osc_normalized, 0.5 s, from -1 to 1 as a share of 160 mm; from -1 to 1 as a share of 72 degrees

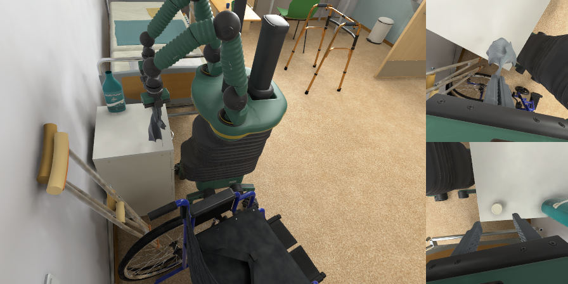R 397 -201 886, 0 0 -100, 99 16 0, 66. L 392 137 937, -1 0 -100, -97 -26 1, 3. Base. Camera 419 992 1708, -23 -64 -73, -97 24 10

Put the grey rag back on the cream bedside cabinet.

[-0.007, -0.009, -0.148, 0.000, 0.005, 0.162, -0.21, 0.101, -0.438, -0.396, 0.008, -0.006, -0.106, 1.00, 0.000, 0.000, 0.000]
